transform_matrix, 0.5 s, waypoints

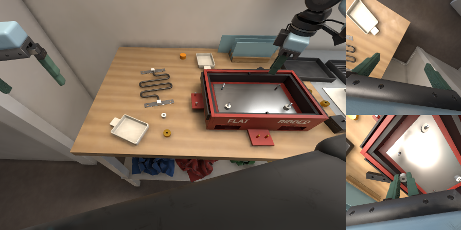R 504 -447 123, 1 0 -100, -71 70 -1, 17. L 519 250 192, 0 1 -100, 0 100 1, 110. Base. Head -14 55. Camera 193 -17 422, 56 -13 -82, -23 -97 0
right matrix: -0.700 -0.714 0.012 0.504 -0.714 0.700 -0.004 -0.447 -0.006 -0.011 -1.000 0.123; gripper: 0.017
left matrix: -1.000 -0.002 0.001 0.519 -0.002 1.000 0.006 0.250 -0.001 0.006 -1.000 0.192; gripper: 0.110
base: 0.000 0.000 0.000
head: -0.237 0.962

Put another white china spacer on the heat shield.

right matrix: -0.700 -0.714 0.002 0.483 -0.714 0.700 0.000 -0.474 -0.002 -0.001 -1.000 0.103; gripper: 0.000
left matrix: -1.000 -0.002 0.002 0.519 -0.002 1.000 0.007 0.250 -0.002 0.007 -1.000 0.192
